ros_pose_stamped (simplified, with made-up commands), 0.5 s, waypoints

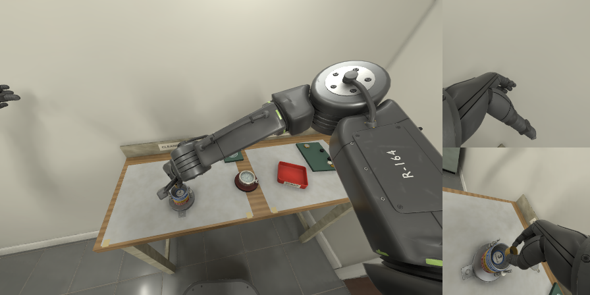R 406 135 107, 1 1 -100, 72 70 1, 8, tips 13 25 104, 13 54 105, 5 37 53, -9 36 47, -18 35 43. L 500 502 366, 79 -58 -22, -58 -81 3, 81, tips 13 10 103, 18 -89 104, 3 -90 105, -11 -90 102, -24 -88 86. Base. Camera 135 0 519, 72 -3 -69, -3 -100 0
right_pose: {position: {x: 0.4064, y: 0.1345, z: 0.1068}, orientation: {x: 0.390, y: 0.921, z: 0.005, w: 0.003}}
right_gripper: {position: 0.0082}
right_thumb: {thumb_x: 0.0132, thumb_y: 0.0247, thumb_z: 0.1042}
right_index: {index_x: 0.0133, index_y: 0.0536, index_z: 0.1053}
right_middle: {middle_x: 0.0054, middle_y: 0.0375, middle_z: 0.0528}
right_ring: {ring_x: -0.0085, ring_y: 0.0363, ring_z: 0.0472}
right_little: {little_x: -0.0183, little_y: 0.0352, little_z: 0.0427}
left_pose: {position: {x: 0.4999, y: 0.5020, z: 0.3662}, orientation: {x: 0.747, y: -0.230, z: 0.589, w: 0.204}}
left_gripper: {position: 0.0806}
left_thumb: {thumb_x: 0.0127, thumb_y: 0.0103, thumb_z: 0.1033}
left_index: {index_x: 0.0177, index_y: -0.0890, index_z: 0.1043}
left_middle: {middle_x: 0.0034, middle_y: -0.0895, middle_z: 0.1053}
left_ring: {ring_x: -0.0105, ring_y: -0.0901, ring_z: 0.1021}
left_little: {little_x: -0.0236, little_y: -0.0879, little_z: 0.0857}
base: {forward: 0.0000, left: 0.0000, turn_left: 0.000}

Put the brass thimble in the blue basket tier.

right_pose: {position: {x: 0.4058, y: 0.1372, z: 0.0928}, orientation: {x: 0.384, y: 0.923, z: 0.000, w: 0.002}}
right_gripper: {position: 0.0000}
right_thumb: {thumb_x: 0.0132, thumb_y: 0.0287, thumb_z: 0.1032}
right_index: {index_x: 0.0133, index_y: 0.0486, index_z: 0.1043}
right_middle: {middle_x: 0.0054, middle_y: 0.0375, middle_z: 0.0543}
right_ring: {ring_x: -0.0085, ring_y: 0.0353, ring_z: 0.0492}
right_little: {little_x: -0.0183, little_y: 0.0347, little_z: 0.0441}
left_pose: {position: {x: 0.4999, y: 0.5018, z: 0.3662}, orientation: {x: 0.747, y: -0.230, z: 0.589, w: 0.204}}
base: {forward: 0.0001, left: 0.0000, turn_left: 0.000}
